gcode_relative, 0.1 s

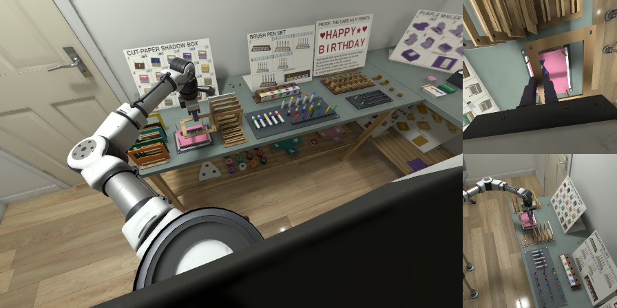R 821 -61 116, 8 -3 -100, -100 3 -8, 15. Base. Camera 238 -24 641, 54 -19 -82, -33 -94 0

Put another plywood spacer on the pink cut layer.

G91 G1 X0.4 Y2.0 Z-1.4 A0.3 B0.7 C0.2 S0.0
